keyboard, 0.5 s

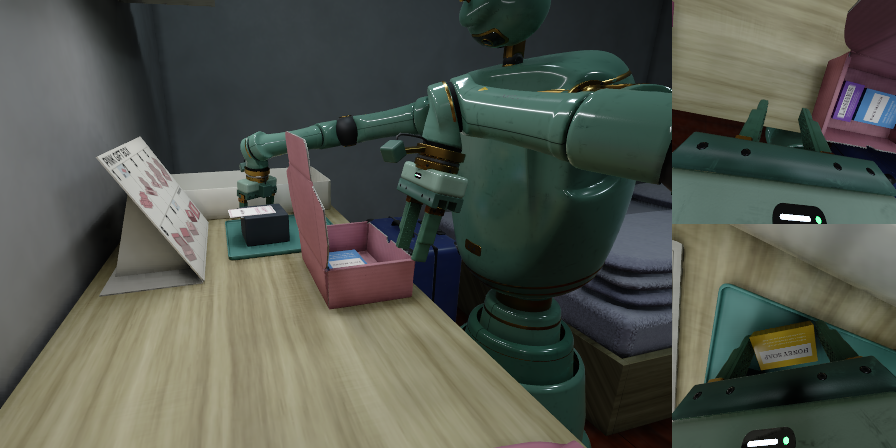R -238 333 1120, -10 99 10, 63 -2 78, 84. L 112 215 559, -25 97 -6, -28 -1 96, 44. Base. Camera 355, 0 30 95, 100 1 0

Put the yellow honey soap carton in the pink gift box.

R> f1 x13
